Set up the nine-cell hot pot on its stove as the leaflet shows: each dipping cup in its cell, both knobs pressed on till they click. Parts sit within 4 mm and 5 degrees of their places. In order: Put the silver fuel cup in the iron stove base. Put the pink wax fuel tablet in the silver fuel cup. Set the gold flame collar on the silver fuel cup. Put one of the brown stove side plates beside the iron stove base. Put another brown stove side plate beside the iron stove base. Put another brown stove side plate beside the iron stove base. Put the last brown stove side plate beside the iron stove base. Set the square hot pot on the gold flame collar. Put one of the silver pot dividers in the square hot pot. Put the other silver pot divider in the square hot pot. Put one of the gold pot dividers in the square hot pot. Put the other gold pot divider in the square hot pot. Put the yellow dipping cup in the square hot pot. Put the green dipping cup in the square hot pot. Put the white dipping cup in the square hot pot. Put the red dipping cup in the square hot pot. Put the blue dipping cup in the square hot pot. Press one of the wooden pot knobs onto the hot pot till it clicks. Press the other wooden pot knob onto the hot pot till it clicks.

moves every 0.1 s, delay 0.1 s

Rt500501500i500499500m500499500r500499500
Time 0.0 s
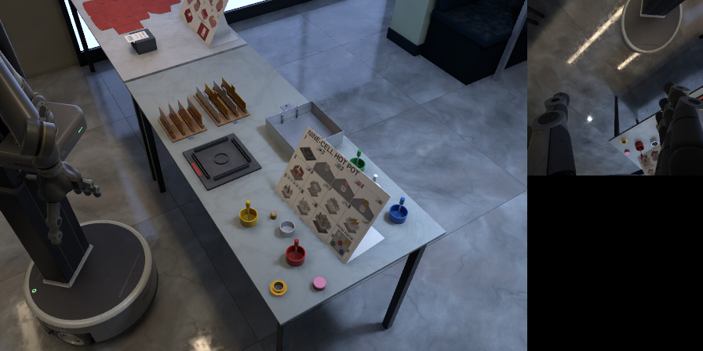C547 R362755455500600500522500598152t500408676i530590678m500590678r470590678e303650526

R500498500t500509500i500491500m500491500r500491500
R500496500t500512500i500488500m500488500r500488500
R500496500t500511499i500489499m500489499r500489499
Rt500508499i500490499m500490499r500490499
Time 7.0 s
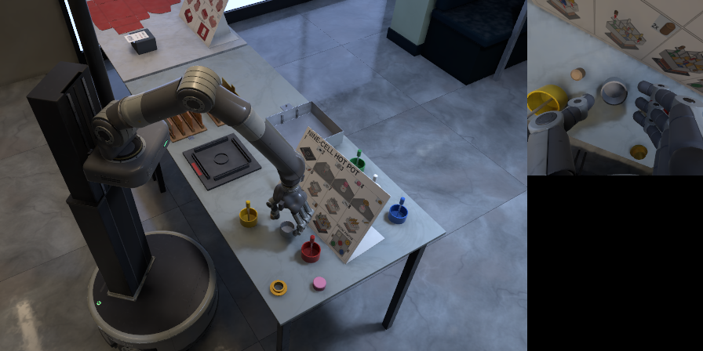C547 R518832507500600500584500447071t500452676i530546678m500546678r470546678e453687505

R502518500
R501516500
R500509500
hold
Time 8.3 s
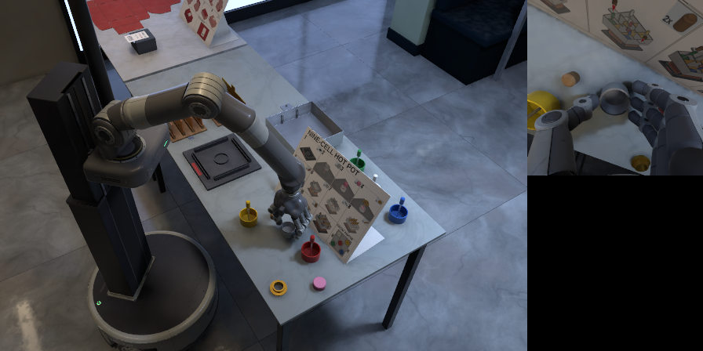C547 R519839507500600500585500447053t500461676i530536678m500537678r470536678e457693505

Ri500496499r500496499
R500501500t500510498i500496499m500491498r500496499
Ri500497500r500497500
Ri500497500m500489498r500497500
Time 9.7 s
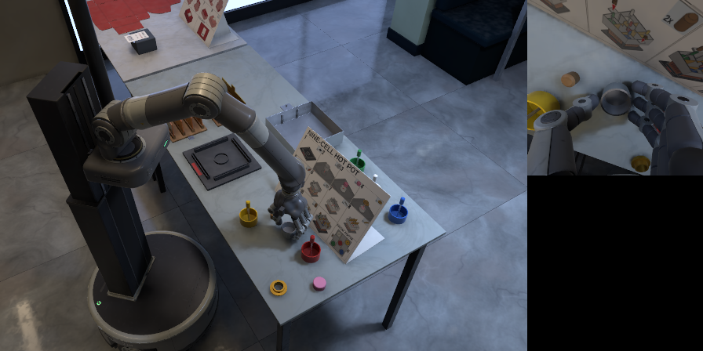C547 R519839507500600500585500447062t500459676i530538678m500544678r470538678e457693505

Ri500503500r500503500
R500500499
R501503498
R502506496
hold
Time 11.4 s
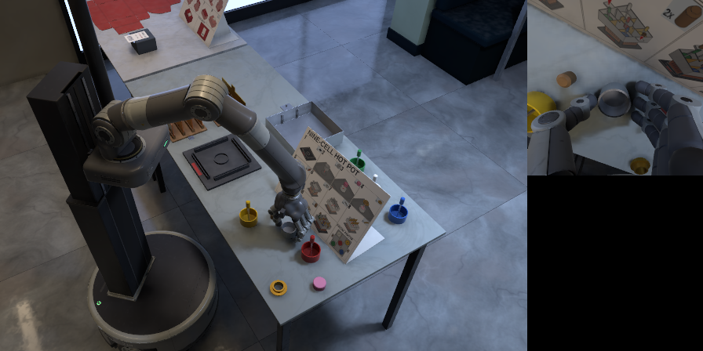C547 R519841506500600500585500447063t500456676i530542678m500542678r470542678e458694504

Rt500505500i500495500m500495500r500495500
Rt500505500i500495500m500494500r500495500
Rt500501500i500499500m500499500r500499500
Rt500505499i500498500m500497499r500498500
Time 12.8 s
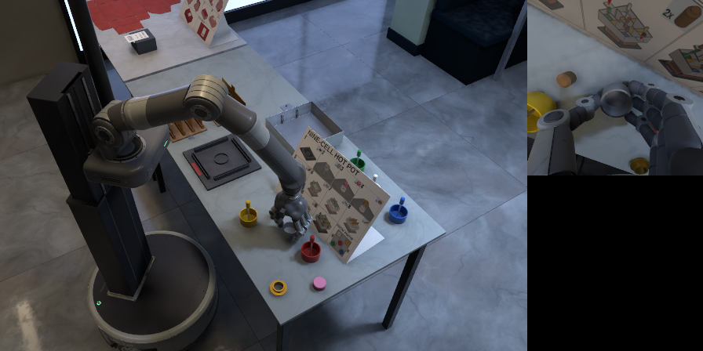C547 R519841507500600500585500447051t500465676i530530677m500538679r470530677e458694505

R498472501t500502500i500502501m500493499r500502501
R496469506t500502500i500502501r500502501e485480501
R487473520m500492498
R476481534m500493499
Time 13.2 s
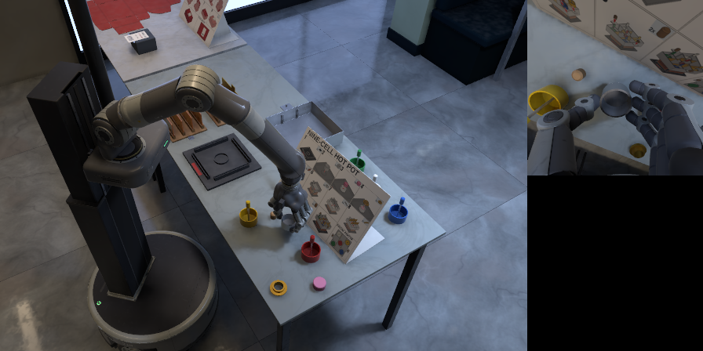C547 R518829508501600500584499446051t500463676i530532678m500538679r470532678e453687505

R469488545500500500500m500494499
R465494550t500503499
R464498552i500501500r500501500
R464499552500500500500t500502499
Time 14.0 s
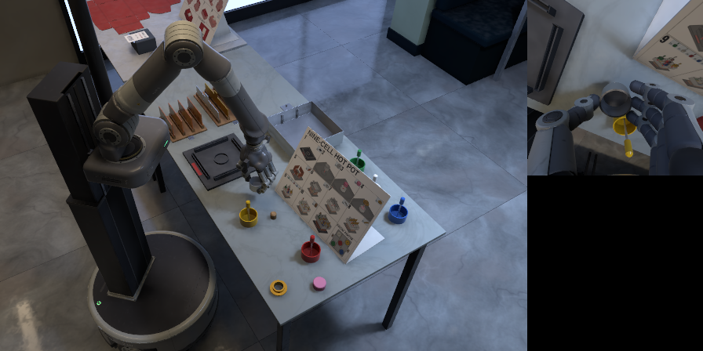C547 R488824551501600499584498446051t500463676i530532678m500537679r470532678e443669531

R464500552500500500500t500509498
R463500552t500507499m500492499
R463501552t500505499i500501500r500501500e489496535
R464502552t500504499m500492498e489498534
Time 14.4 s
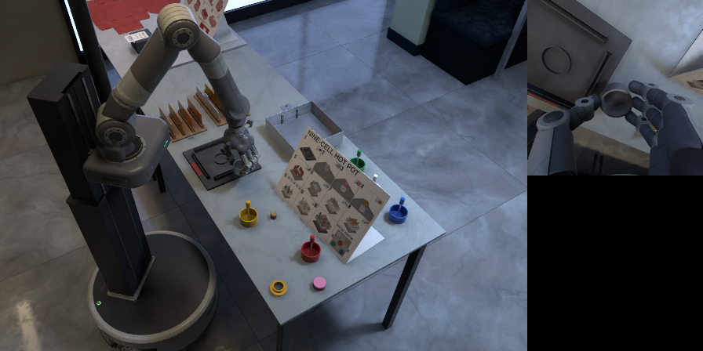C547 R472825574502600499584498446051t500464676i530530677m500538679r470530677e438666548

R465503551t500503499m500492498e487500537
R465505549t500503500m500493499e487502537
R471508540t500505499m500491498e491506533
R480512529t500507499i500499500m500490498r500499500e496509527
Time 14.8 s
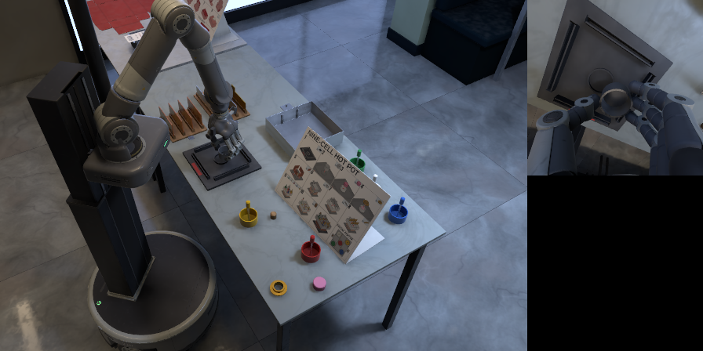C547 R456826596502600499584498446051t500463676i530531677m500538679r470531677e432666565

R490517514e503512521
R497520504m500491499e508514516
R500513500t500506499m500492499e507509508
Rt500505499i500501500m500493499r500501500e502503502
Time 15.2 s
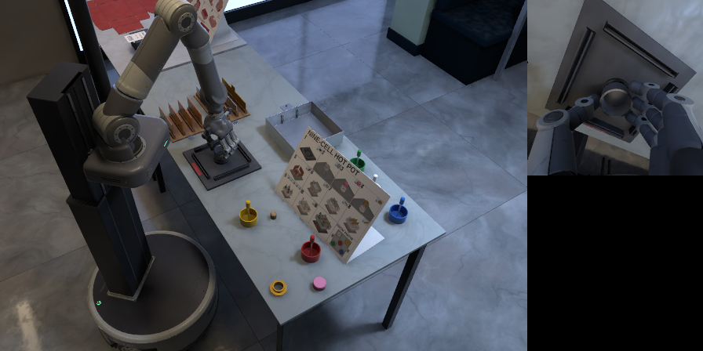C547 R452834602501600499584498446051t500464676i530530677m500538679r470530677e433671575

Rt500504499
Rt500503500i500502501m500493499r500502501
Rt500502500
R500500499i500501500r500501500
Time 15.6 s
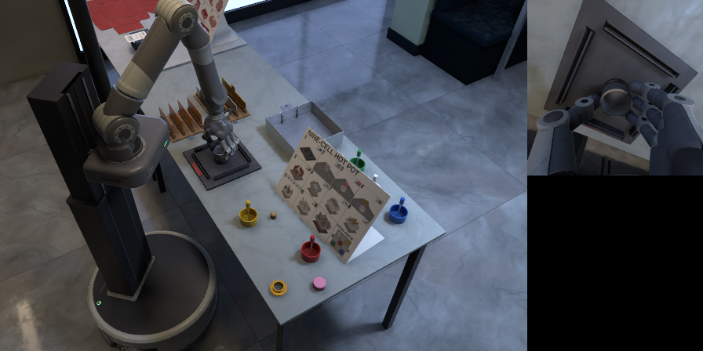C547 R452834602501600499584498446051t500463676i530532678m500538679r470532678e433671576

R500501499t500503499m500494499
R500504499
R500507500i500501500r500501500
R500508500t500505499i500499500m500492499r500499500
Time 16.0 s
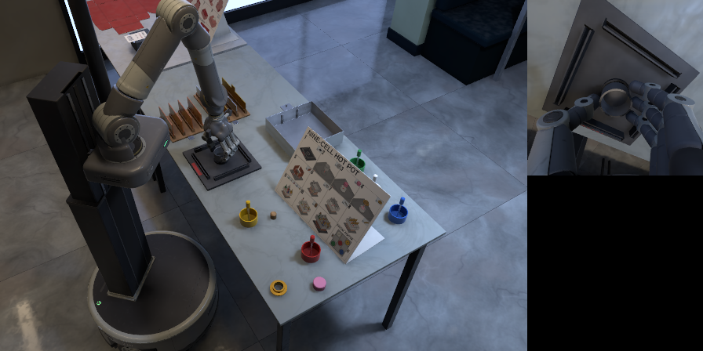C547 R452835601501600499584498446051t500463676i530532678m500537679r470532678e434672576

R500507500t500507499
R500505499t500508498i500498500m500491498r500498500
hold
Rt500506499m500492499
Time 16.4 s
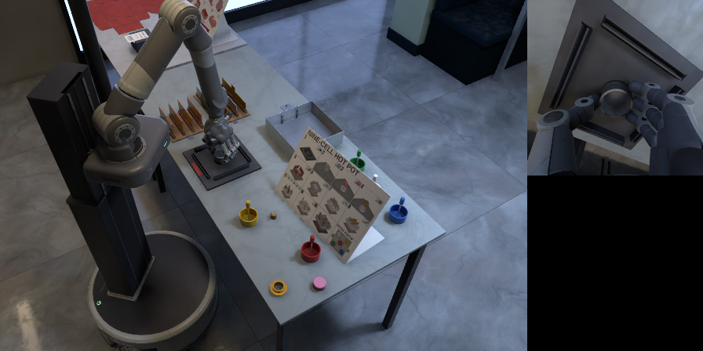C547 R453838601501600499584498447050t500464676i530531678m500538679r470531678e435674578

R500500500t500504499i500501500m500493499r500501500
Rt500503500i500501500m500495499r500501500
Rt500501500m500498500
Rt500499500m500501500
Rt500498500i500502500m500502500r500502500
Rt500497500i500503500m500503500r500503500
Rt500496500i500505500m500504500r500505500
Rt500493500i500510500m500506499r500510500
Rm500502499
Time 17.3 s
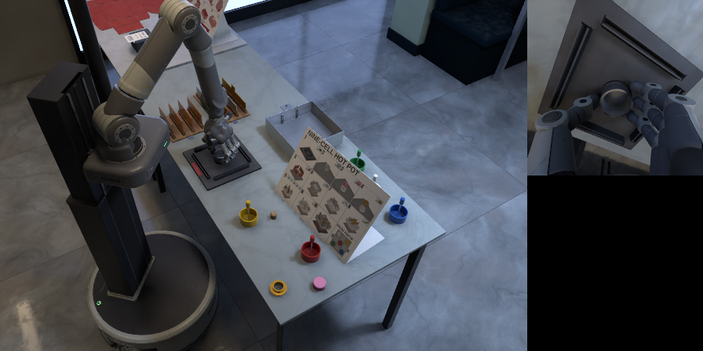C547 R453838601501600499584498447057t500461676i530534678m500541679r470534678e435674579

hold
hold
R500498500
R500491500
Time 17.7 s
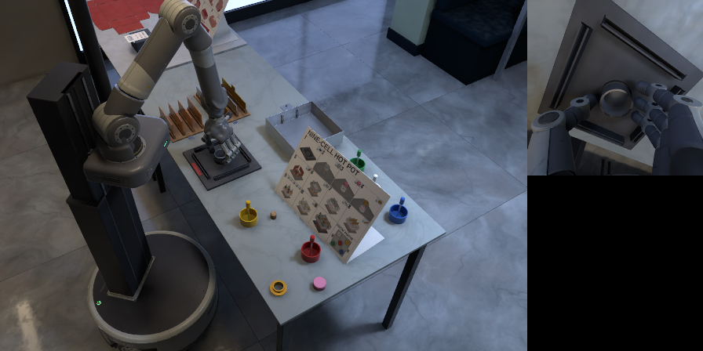C547 R453838601501600499584498446065t500456676i530542678m500544678r470542678e435674578

R499483500
R499480499
R500481500e493488485
R500489500e497493490
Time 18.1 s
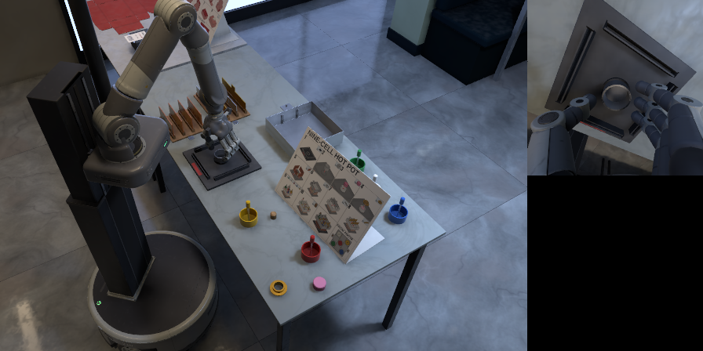C547 R452832601502600499584498447065t500455676i530542678m500544678r470542678e432670574

Re500498497
R500500500
hold
Rt500499500i500501501r500501501
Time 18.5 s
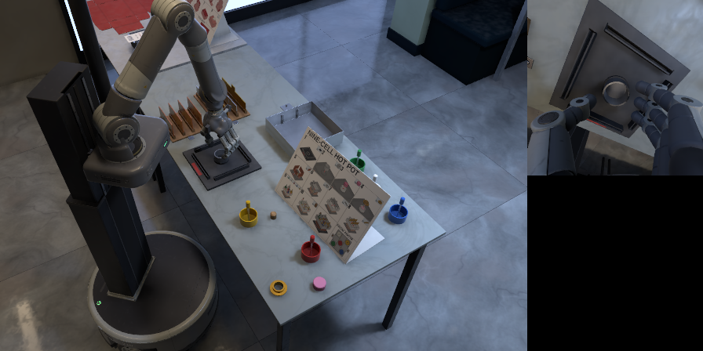C547 R452829601501600499584498447065t500455676i530542678m500544678r470542678e431668572

Rt500492502i500513503m500506502r500513503
Rt500477505i500538501m500522504r500538501
Rt500462502i500556494m500532502r500556494
Rt500461498i500566477m500535499r500566477
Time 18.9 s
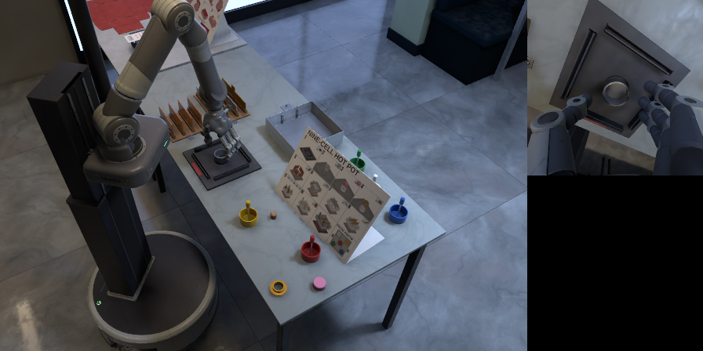C547 R452829601501600499584498447093t500442680i530568681m500558682r470567681e431668572

Rt500473496i500545478m500527496r500545478
Rr500520487
Rt500493498i500508493r500508493
Rt500497499
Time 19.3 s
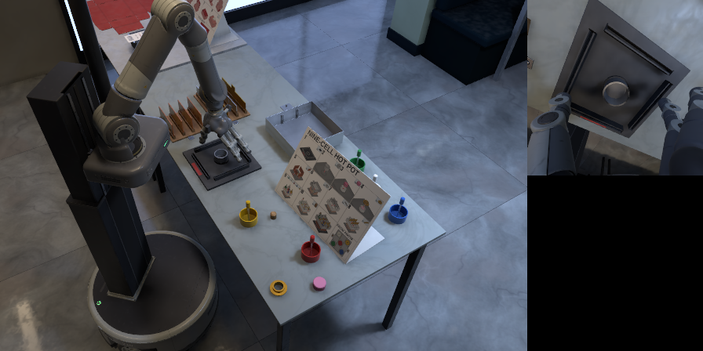C547 R452829601501600499584498447152t500410677i530622659m500589678r470621660e431668572

R501498499t500503499m500496500
R503491495t500512500i500501499m500488500r500502499
R507483487m500488500
R517480471t500510499m500490499
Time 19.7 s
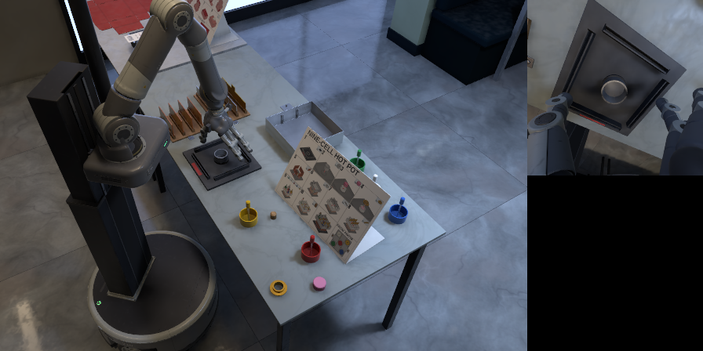C547 R453826600502600499585498447142t500416677i530624657m500581679r470625656e431667570

R526481456500500500500t500508499m500489499
R531484447t500507500m500489500
R532487445499500500500t500506500m500488500
R533490444t500507499m500487500
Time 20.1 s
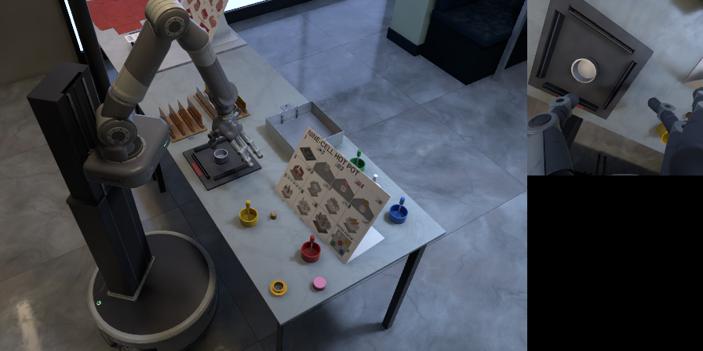C547 R465819580502600499585498447119t500425676i530624657m500568678r470625657e430661554

R534491445t500507499m500488500
R534492444t500508499m500488500e503500463
R533492443499500499500t500509500m500488499e503502465
R533491444t500509500m500488494
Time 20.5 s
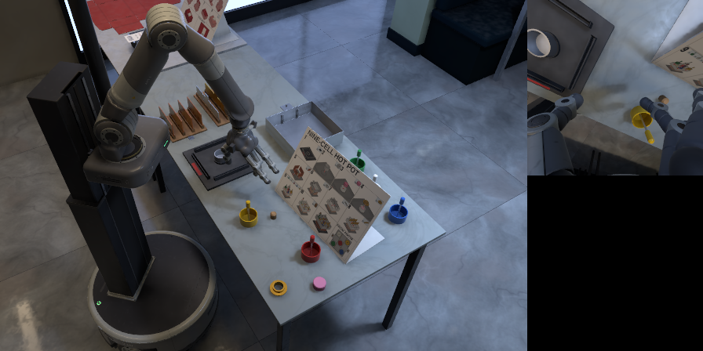C547 R480815556502600499585498447096t500433676i530624657m500553678r470625657e432661538

R533491445t500510500m500488488
R533492444t500510500m500494492
R533492444499501499500t500510500m500497494
R533491444t500510499
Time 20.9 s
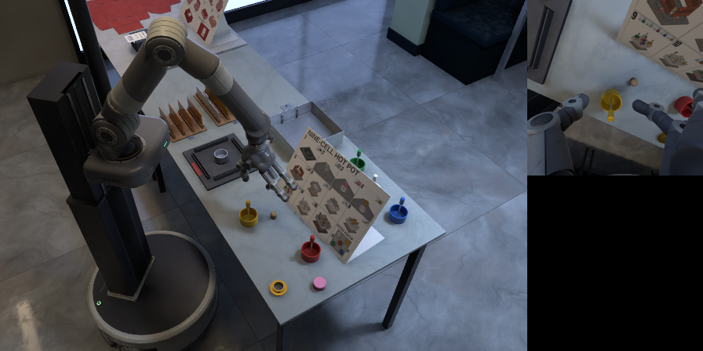C547 R494811531502600498585497447072t500444676i530624657m500539668r470625657e433663523

R533491445t500512492
R534492444t500510491m500499500
R533492444t500502502i500498502m500496499r500499501
R533491444t500499501i500501500m500501500r500499500
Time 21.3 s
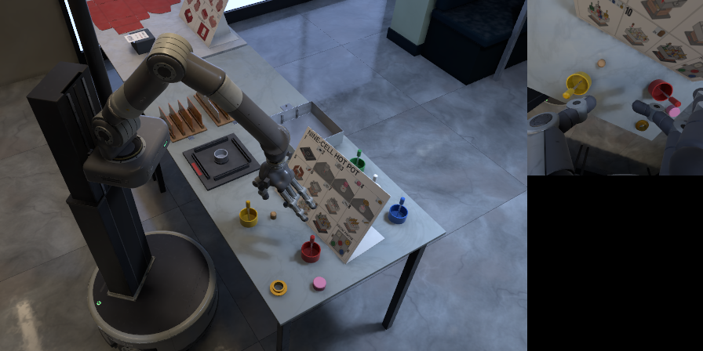C547 R509807506503600498584497446058t500457669i530624657m500538666r470625657e436667512

R533491445499500499500t500503495m500501500
R534492445t500504496i500499501m500497499r500499500
R534493445t500501496i500499500m500501500r500504497e512525474
R533495444t500499497r500503497
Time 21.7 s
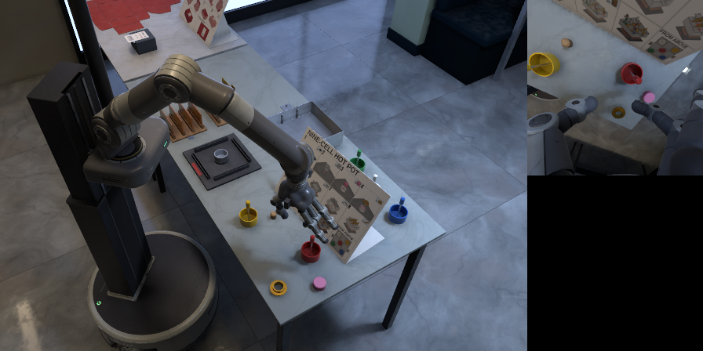C547 R524803482503600498584496446054t500459668i530624657m500536665r470619662e441676502

R533500444499500498500i500501499
R532510448r500505496
R529520453t500500499r500503497
R521536467
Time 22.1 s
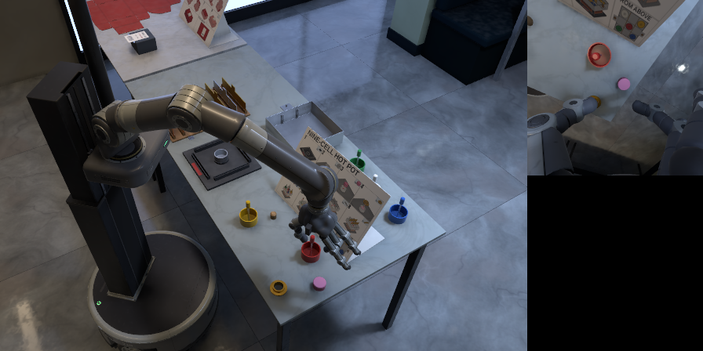C547 R538805458504600498584496446057t500459665i530625657m500538666r470620661e449692491

R512549481r500505496
R505555493
R502554499
R501544501r500505496
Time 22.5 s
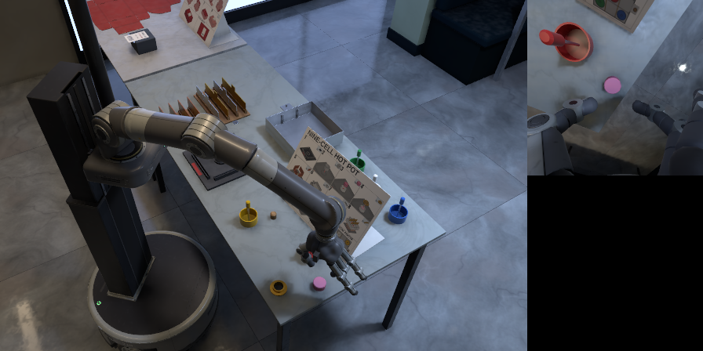C547 R542827450504600498584496446056t500459664i530624657m500538666r470622660e457712486

R501530502
R501514502r500502498
hold
hold
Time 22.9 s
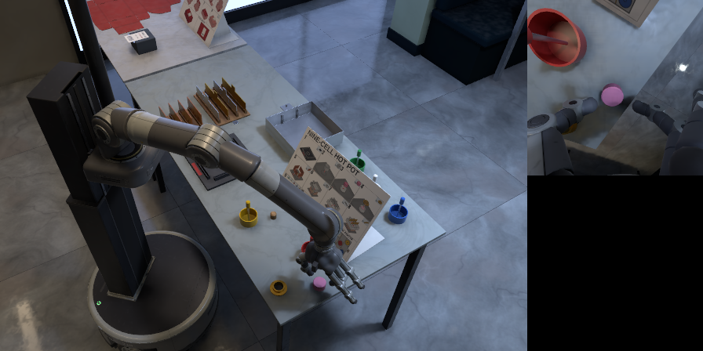C547 R542838451504600497584495446056t500459664i530624657m500538666r470625657e459720485

hold
R499507500
R499515500
R499519500
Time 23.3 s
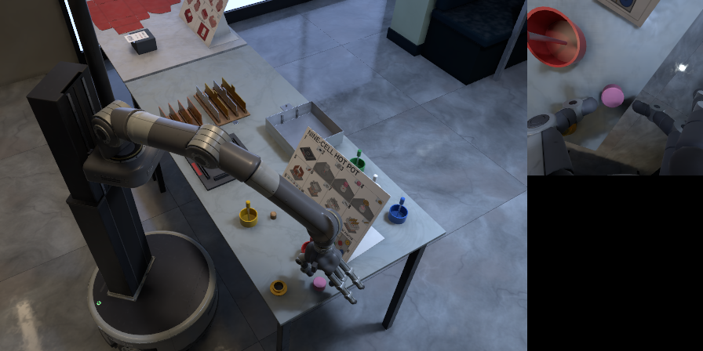C547 R542840451505600497584495446056t500459664i530624657m500538666r470625657e459721485

R500516500
R499509500
R500502500
hold
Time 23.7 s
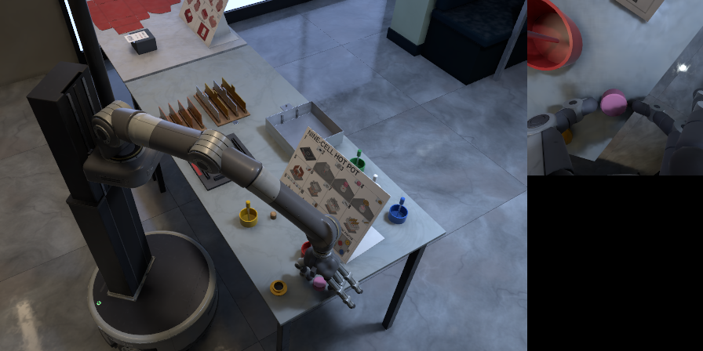C547 R542845451505600497584495446056t500459664i530624657m500538666r470625657e460725485

hold
R500500500t500505494m500495495
hold
Rm500495496
Rt500502498m500496498
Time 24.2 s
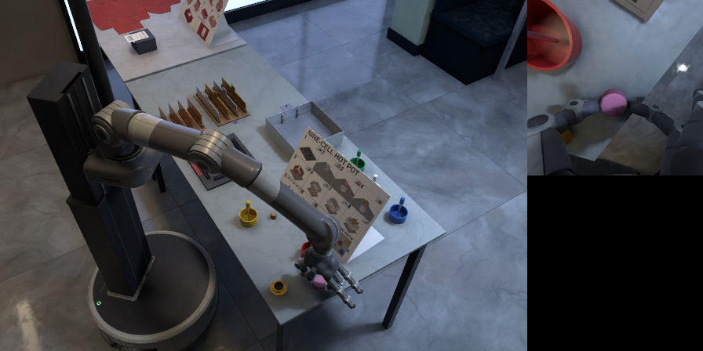C547 R542845451505600497584494446047t500463659i530624657m500534661r470625657e460725485

Rt500501499
Rt500501500m500494499
Rt500502501m500495500
Rt500503501m500495500
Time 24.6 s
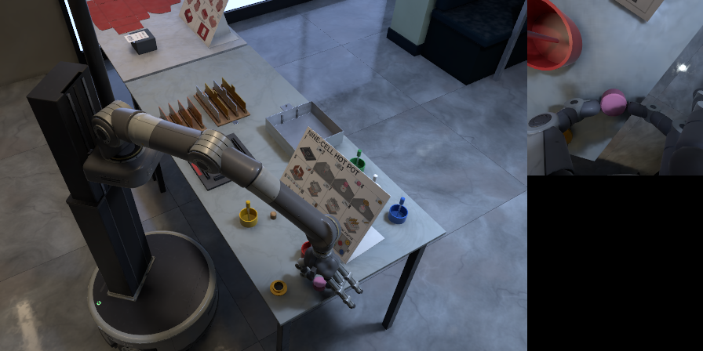C547 R542845451505600497584494446041t500465657i530624657m500529660r470625657e460725485

Rt500503500m500495500
Rt500502500m500499500
Rt500503499i500498502m500497498r500498502
Rt500504499i500494505m500495498r500494505
Ri500493506r500493506
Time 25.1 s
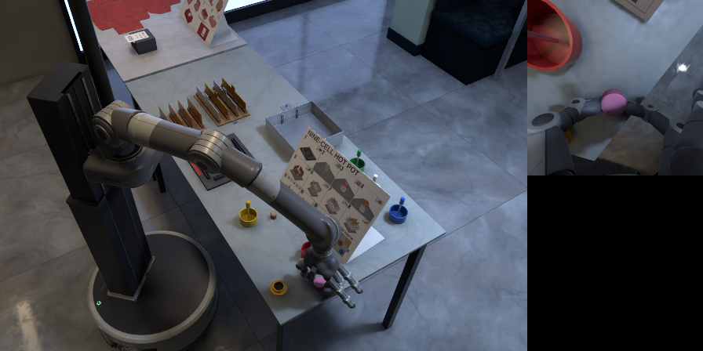C547 R542845451505600497584494446036t500467658i530624658m500526660r470624657e460725485

Rt500504499i500492506r500493506
Ri500492506r500493506
Ri500492506r500495504
Ri500493505r500499501
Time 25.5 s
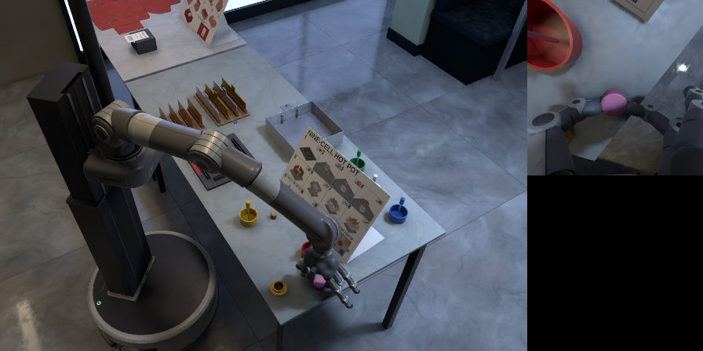C547 R542845451505600497584494446036t500467658i530614665m500526660r470616665e460725485

R500495500
R500486500
R500470500t500505499i500498501m500494498r500500499
R499454500t500505498i500496502m500493497r500498501e492471499
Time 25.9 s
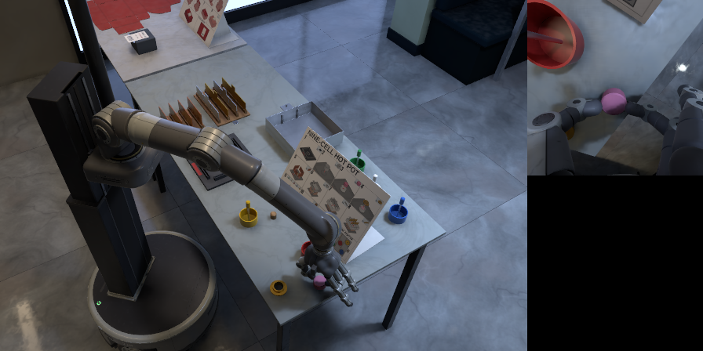C547 R542841451505600497584494446035t500468658i530608669m500526660r470615665e460723485

R498446503t500506498i500495503m500492497r500497502
R495447508i500493504m500491497r500499500
R488454520i500492504r500501500
R479466536
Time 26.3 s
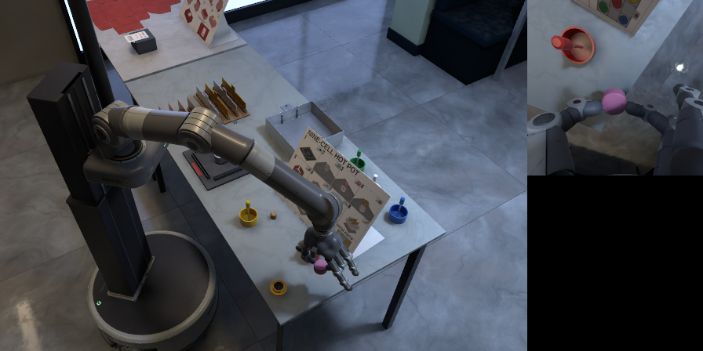C547 R540818453505600497584494446035t500468658i530602673m500526660r470607671e455707486

R472479547i500495502m500491496r500502499
R469489552r500499501
R468498554i500497501r500497502
R468503555501499501500i500498501r500499501
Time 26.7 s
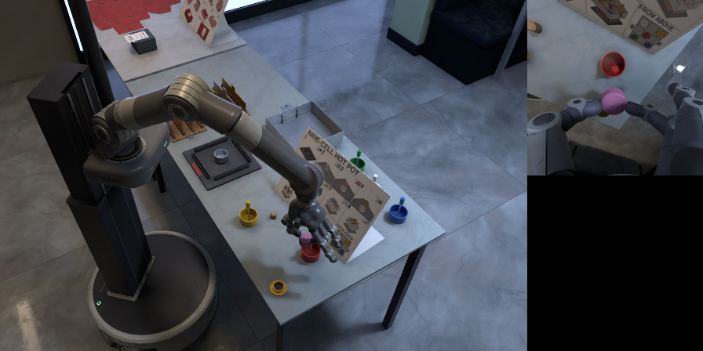C547 R528810474506600496584493446035t500468658i530596675m500526661r470609670e447686494

R468505554
R468505554
R468505554e490481522
R468505554e490483522
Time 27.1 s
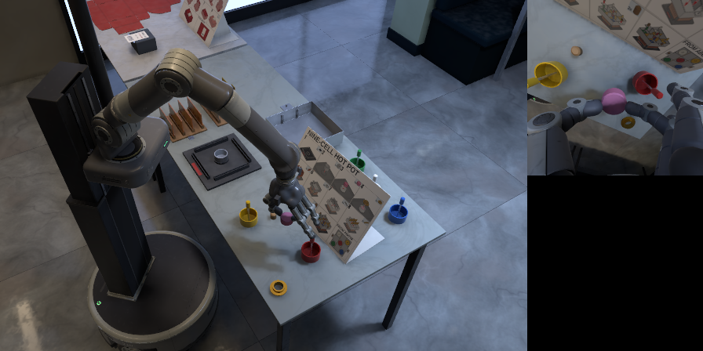C547 R514812498505600497585494447035t500468658i530595676m500526661r470607671e441674505

R468505554
R468506554501499500500
R469506555
R469505554
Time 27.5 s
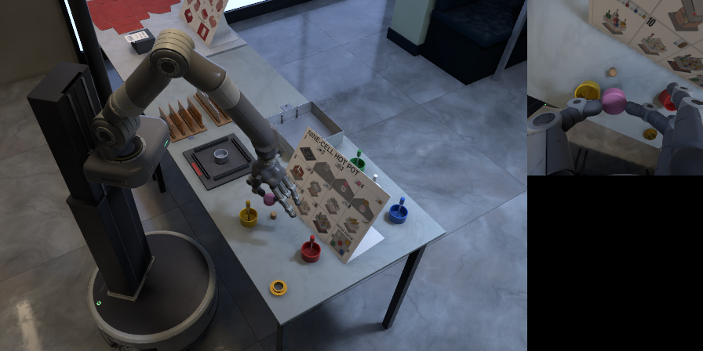C547 R500815522506600497585493448035t500468658i530595676m500526661r470608671e437667517

R468505554
R468505554
R468505554
R468505553500499500500
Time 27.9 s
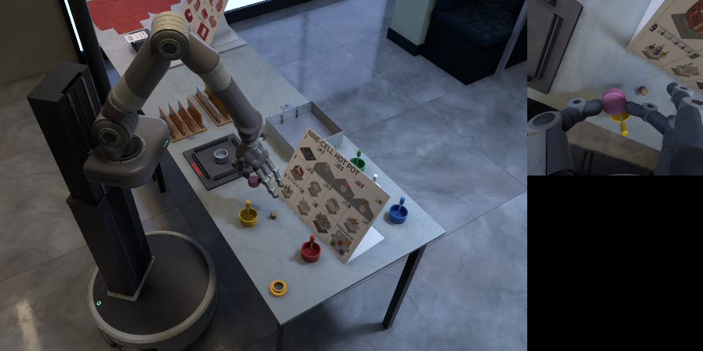C547 R486817546506600497585494448035t500468658i530595676m500526661r470608670e435663531

R468505554
R468506554
R468506554
R468506554
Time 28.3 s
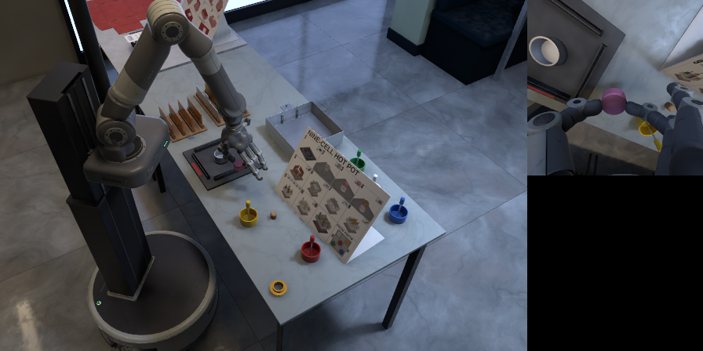C547 R472820570506600497585493448035t500468658i530595676m500526661r470608670e431661548

R468507554
R469508553501499500500e492505535
R473510547e494508532
R479513535e497510530
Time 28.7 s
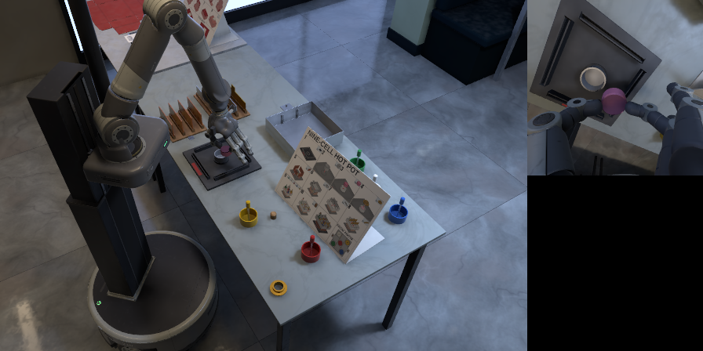C547 R458823593506600497586493449035t500468658i530595676m500526661r470608671e427663565

R487517521e502512525
R495520509e507514520
R499517501e507512513
R501508499e504506505
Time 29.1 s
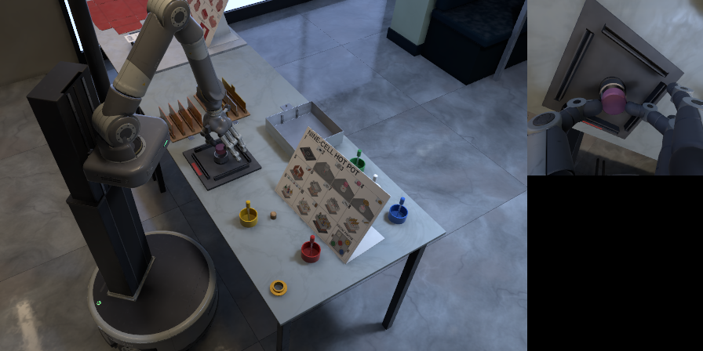C547 R454831601506600497586493449035t500468658i530595676m500526661r470608671e427668577

Re501501500
hold
hold
R499500499500500502500
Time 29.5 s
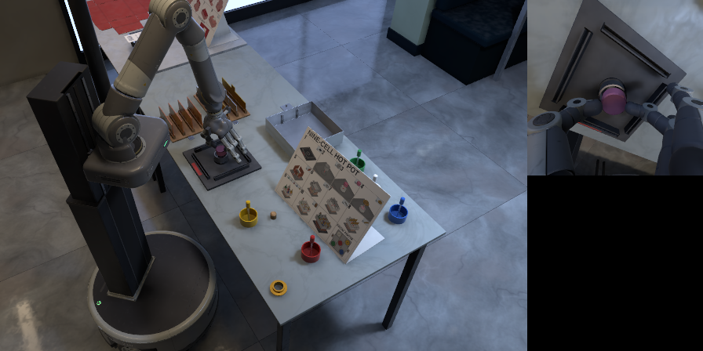C547 R454832601506600498586493449035t500468658i530595676m500526661r470608670e428669578

R499501499499500505500
R501504499
R501508500
R499510500
